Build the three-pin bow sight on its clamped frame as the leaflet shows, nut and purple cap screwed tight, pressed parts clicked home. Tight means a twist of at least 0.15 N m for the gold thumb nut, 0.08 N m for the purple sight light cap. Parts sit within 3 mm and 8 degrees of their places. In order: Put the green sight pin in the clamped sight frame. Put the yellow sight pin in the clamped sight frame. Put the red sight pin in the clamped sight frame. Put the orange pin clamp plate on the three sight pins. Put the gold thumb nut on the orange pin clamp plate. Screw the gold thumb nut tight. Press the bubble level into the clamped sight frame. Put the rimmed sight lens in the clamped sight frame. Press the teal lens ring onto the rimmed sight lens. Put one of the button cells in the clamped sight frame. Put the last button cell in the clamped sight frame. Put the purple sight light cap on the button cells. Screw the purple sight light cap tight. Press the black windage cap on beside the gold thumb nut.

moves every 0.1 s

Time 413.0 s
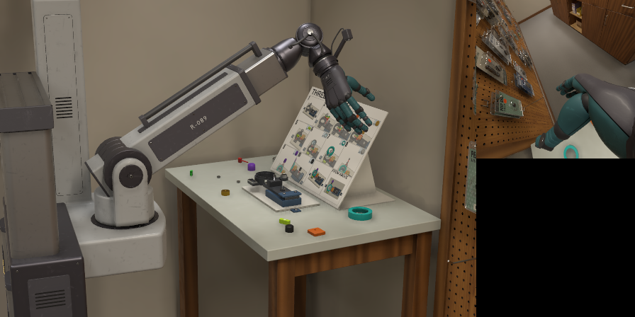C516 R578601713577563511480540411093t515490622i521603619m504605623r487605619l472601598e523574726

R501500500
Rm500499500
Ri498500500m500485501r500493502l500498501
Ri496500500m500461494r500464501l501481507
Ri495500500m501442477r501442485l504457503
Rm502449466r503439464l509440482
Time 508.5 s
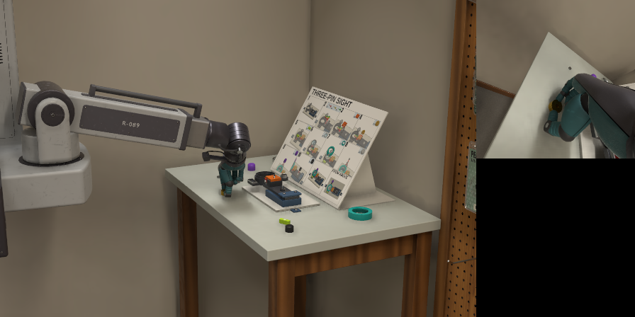C516 R491682795500600500483500599004t518529604i518564604m506533580r492530573l483531563e476627760

Rm500499496r500499496l501499496
R501495499m501499496r500499496
R503484500500501499500m501499496r500499496l500500498
R510475500502505497500m500499496r500499496l500501498
R522470500506510493500
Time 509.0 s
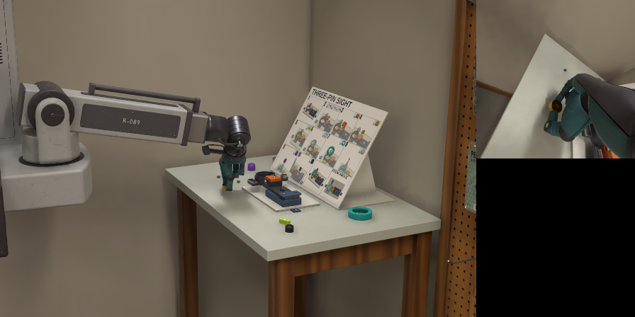C516 R492676796502600501486499599003t518530604i518564605m507531574r492528568l483530558e476622759

R532471499508516491500m500500497r500500497l500501499
R536477499509520491500
R537482498508524493500
R536485497507527496500m500501498r500501497
R533487495506529500500
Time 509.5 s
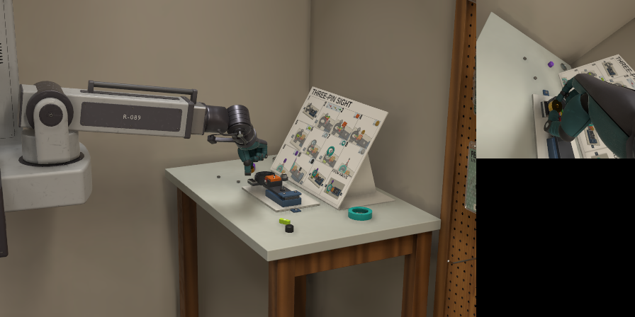C516 R511664795517598511524485596003t517530604i518564605m507532571r492528565l483531557e476615754

R529489494504531504500
R524492493502533507500
R520495492500533508500
R517497491498532509500
R515500491497530509500
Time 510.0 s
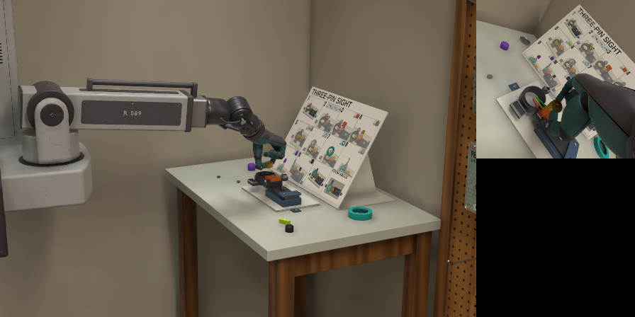C516 R523660791509599505575490566004t517530604i518564605m507532569r492529564l483531557e477611758

R511504493497525508500
R507508495497517506500
R504508497498510503500
R502507499
R501504500499501500500
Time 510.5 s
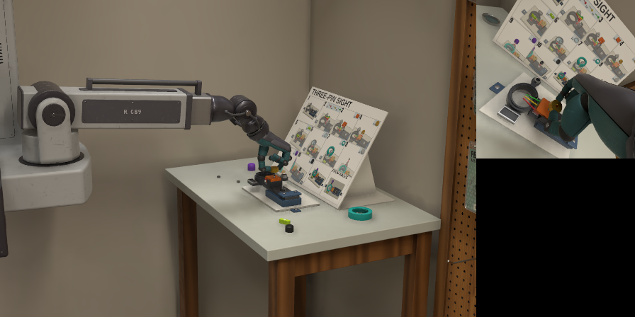C516 R526663788500600500591499542004t517530604i518564605m507532569r492529564l483531557e479611763

hold
hold
hold
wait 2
R501501500498500502500
R501502500496500504500
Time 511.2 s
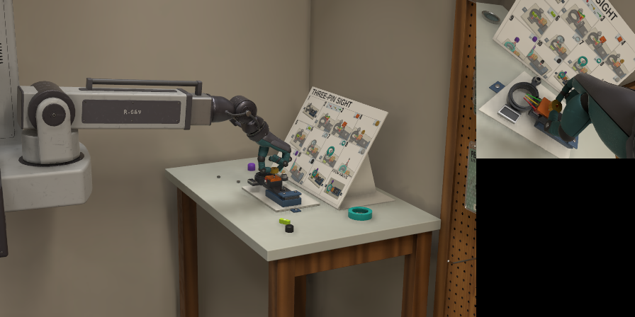C516 R526663788499600499591501542004t517530604i518564605m507532569r492529564l483531557e480611764

R501503500496500504500
R501503500
R501503500499500501500
R501504500
R501504499
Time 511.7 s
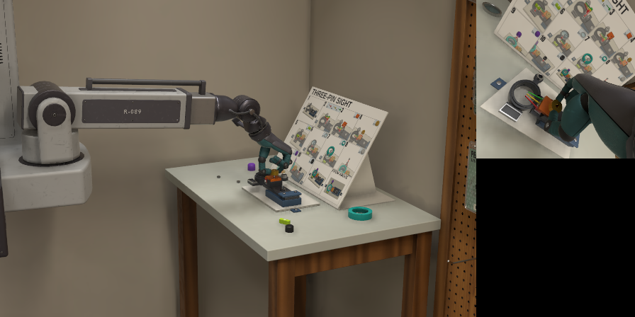C516 R526665788496600494591506542004t517530604i518564605m507532569r492529564l483531557e482611766

R501504499
R501503500
R501502500
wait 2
Rt500503498i501497499r500500499
Rt500499500i500499500r500499500l499500500
Ri500501500r499500500l499500500
Rt500499500r500501500l501500500
